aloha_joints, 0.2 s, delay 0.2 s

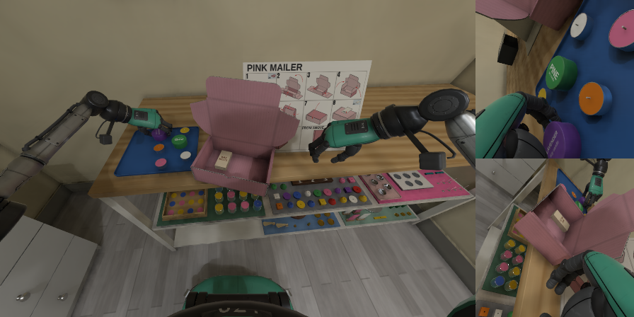R joints 21 58 -1 121 86 -82 -46, 434 -247 107, 20 -5 -98, 25 97 0, 31, tips 15 24 124, 24 70 126, 7 70 126, -10 40 66, -22 39 60. L joints 57 47 -40 68 91 -63 -88, 642 319 25, 44 8 -89, -17 99 0, 52, tips 15 -12 124, 24 -79 125, 6 -78 126, -10 -41 66, -22 -39 60. Torso joints 241. Base. Head 0 41. Camera 139 0 440, 66 0 -75, 0 -100 0
[0.998, 0.829, -0.695, 1.182, 1.587, -1.108, -1.541, 0.54, 0.015, -0.012, 0.124, 0.024, -0.079, 0.125, 0.006, -0.078, 0.126, -0.010, -0.041, 0.066, -0.022, -0.039, 0.060, 0.362, 1.009, -0.024, 2.116, 1.509, -1.439, -0.809, 0.33, 0.015, 0.024, 0.124, 0.024, 0.070, 0.126, 0.007, 0.070, 0.126, -0.010, 0.040, 0.066, -0.022, 0.039, 0.060, 0.241, 0.000, 0.000, 0.000, 0.001, 0.719]

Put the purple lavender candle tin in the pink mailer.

[0.998, 0.829, -0.695, 1.183, 1.587, -1.108, -1.541, 0.35, 0.016, -0.031, 0.123, 0.023, -0.069, 0.124, 0.006, -0.069, 0.124, -0.010, -0.041, 0.063, -0.021, -0.039, 0.057, 0.361, 1.009, -0.024, 2.116, 1.509, -1.439, -0.809, 0.33, 0.015, 0.024, 0.124, 0.024, 0.071, 0.126, 0.007, 0.070, 0.126, -0.010, 0.040, 0.066, -0.021, 0.039, 0.060, 0.241, 0.000, 0.000, 0.000, -0.002, 0.719]
